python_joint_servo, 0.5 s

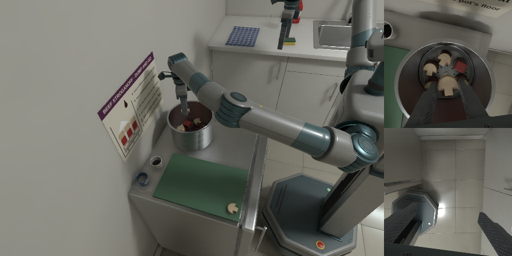R joints -15 131 39 109 -47 92 -140, 450 -355 342, 0 0 -100, 0 -100 0, 128. L joints 112 18 -110 53 -65 92 62, 765 185 193, -1 0 -100, 49 -87 0, 43. Torso joints 622. Base. Camera 283 869 939, 38 -57 -73, -88 -48 -9
right.servo_j([-0.263, 2.284, 0.688, 1.901, -0.821, 1.612, -2.447])
right.gripper.move(0.128)
left.servo_j([1.948, 0.310, -1.928, 0.932, -1.141, 1.606, 1.081])
left.gripper.move(0.043)
torso.move(0.622)
base.move(0.000, 0.000, 0.000)

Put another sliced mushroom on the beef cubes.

right.servo_j([-0.263, 2.284, 0.688, 1.901, -0.820, 1.612, -2.447])
left.servo_j([1.921, 0.214, -1.919, 0.797, -1.142, 1.621, 1.050])
left.gripper.move(0.042)
